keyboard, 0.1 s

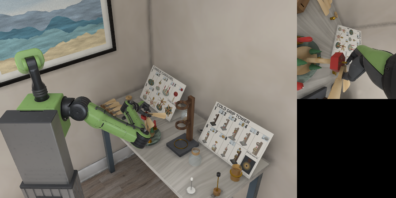R -43 1107 1495, 73 67 8, -4 -7 100, 18, tips 14 23 124, 15 70 125, 6 42 71, -10 40 65. Base. Camera 2052, -2 55 83, 100 4 0

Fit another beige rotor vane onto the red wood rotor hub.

> r1 middle 1 0 1
